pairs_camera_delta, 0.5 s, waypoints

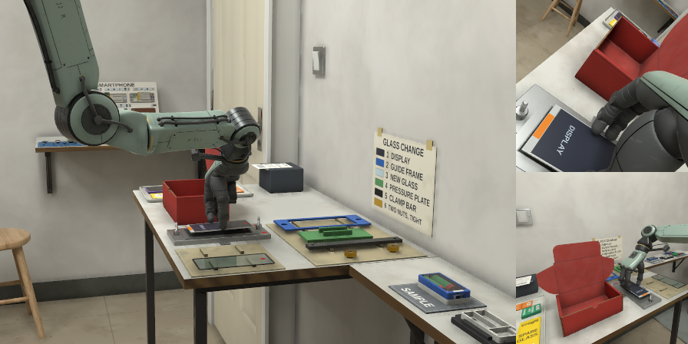R -93 110 1643, 0 98 18, -28 -17 94, 48, tips 19 22 149, 31 88 150, 8 91 150, -13 51 68. Camera 1288, 1 -98 -18

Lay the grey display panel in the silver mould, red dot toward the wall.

position x=-3 y=+10 z=+2 rotation rx=+0.0 ry=+0.5 rz=+0.0 grip=-15 thumb thumb_x=+2 thumb_y=+10 thumb_z=-2 index index_x=-1 index_y=-5 index_z=-1 middle middle_x=+0 middle_y=-6 middle_z=-2 ring ring_x=+0 ring_y=-1 ring_z=+1
